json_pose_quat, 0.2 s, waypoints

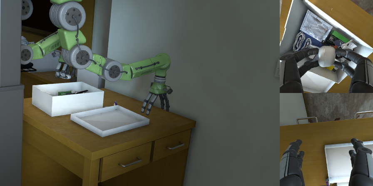R 584 -302 96, 0 2 -100, -100 8 0, 126, tips 19 -74 147, 18 74 146, -18 74 147, -18 -74 147. L 395 219 166, 1 1 -100, 91 40 1, 36, tips 18 27 130, 18 -25 130, -18 -25 130, -18 25 130. Base. Camera -742 -1316 603, 74 63 -25, 67 -74 11
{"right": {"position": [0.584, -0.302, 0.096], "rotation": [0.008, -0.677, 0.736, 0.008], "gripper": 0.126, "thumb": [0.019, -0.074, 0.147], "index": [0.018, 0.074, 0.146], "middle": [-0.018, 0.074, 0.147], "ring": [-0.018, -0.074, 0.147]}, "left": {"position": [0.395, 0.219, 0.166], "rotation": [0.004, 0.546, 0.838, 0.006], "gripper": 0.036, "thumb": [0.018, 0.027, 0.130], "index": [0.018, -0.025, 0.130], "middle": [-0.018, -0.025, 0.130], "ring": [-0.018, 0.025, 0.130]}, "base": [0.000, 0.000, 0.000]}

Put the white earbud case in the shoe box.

{"right": {"position": [0.584, -0.302, 0.095], "rotation": [0.007, -0.676, 0.736, 0.008], "index": [0.018, 0.074, 0.147]}, "left": {"position": [0.396, 0.220, 0.166], "rotation": [0.004, 0.546, 0.838, 0.005], "gripper": 0.022, "thumb": [0.018, 0.022, 0.128], "index": [0.018, -0.017, 0.128], "middle": [-0.018, -0.017, 0.127], "ring": [-0.018, 0.015, 0.126]}, "base": [-0.013, -0.007, 0.003]}
